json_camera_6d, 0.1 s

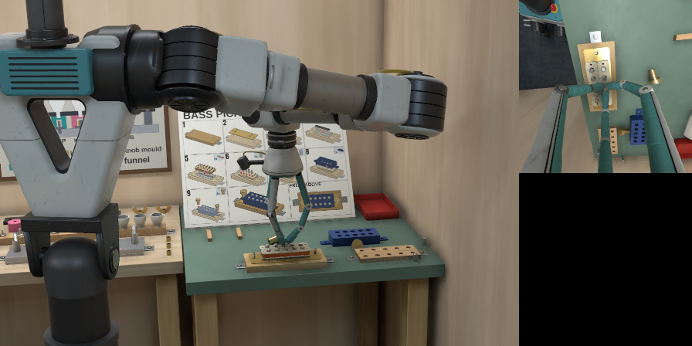R 52 139 1711, 3 96 27, 47 -25 85, 4, tips 0 -8 198, 7 4 199, -7 4 199. Base. Camera 653, -3 -96 -27
{"arm": {"position": [0.052, 0.139, 1.711], "rotation": [-0.880, -0.102, 0.463, 0.474, -0.247, 0.845], "gripper": 0.004, "thumb": [0.000, -0.008, 0.198], "index": [0.007, 0.004, 0.199], "middle": [-0.007, 0.004, 0.199]}, "base": [0.000, 0.000, 0.000]}

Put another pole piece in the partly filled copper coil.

{"arm": {"position": [0.052, 0.144, 1.713], "rotation": [-0.881, -0.102, 0.463, 0.473, -0.247, 0.846], "gripper": 0.003, "thumb": [0.000, 0.004, 0.194], "index": [-0.008, -0.006, 0.191], "middle": [0.009, -0.005, 0.192]}, "base": [0.000, 0.000, 0.000]}
